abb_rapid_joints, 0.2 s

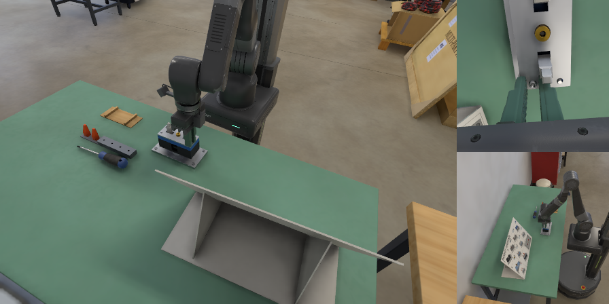R joints -11 29 116 0 35 -81, 401 3 91, 0 0 -100, -100 -5 0, 13. Torso joints 506. Base. Camera 852 330 612, -64 -28 -71, -46 88 7
MoveAbsJ [-11.5,28.9,115.5,0.0,35.3,-81.1], vmax, fine, tool0;
g_MoveTo 12.7;
Set_torso [505.8];
Set_base [0.0,0.0,0.0];

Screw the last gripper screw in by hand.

MoveAbsJ [-11.4,28.9,115.4,0.1,35.5,-97.7], vmax, fine, tool0;
g_MoveTo 0.0;
Set_base [-0.1,0.0,0.0];
